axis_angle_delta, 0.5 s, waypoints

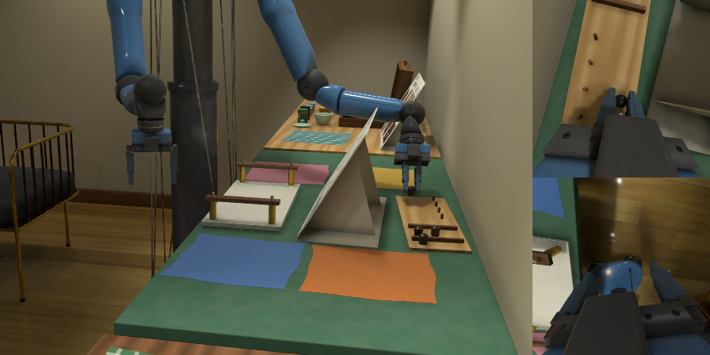R 527 -142 914, 0 0 -100, 0 -100 0, 94. L 485 565 855, 52 -15 -84, -28 -96 0, 21. Base. Camera 2116 -130 1338, -95 17 -26, 17 99 2

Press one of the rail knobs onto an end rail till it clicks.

right position: 0.0 0.0 0.0
left position: -17.2 -7.4 6.7; rotation: 0.08 0.68 0.73 27.0; gripper: 0.0
base: 0.0 0.0 0.0
